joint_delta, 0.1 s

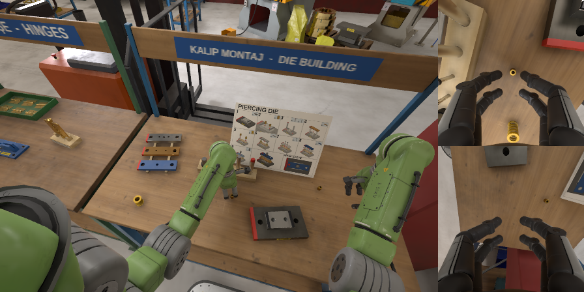R joints 18 -8 72 52 114 149 84, 500 -359 206, 2 -10 -100, 97 25 0, 30, tips 18 -23 147, 18 23 146, -18 23 146, -18 -23 146. L joints -13 -8 46 66 48 -122 78, 499 72 70, 6 -13 -99, -93 -37 -1, 30, tips 18 23 147, 18 -23 147, -18 -23 147, -18 23 147. Torso joints 836. Base. Camera 109 19 819, 62 16 -76, 25 -97 0

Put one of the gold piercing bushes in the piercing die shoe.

R500499501500500501499501t500500500i500500500m500500500r500500500 L446553504427456408523499t500500500m500500500r500500500 B500500500
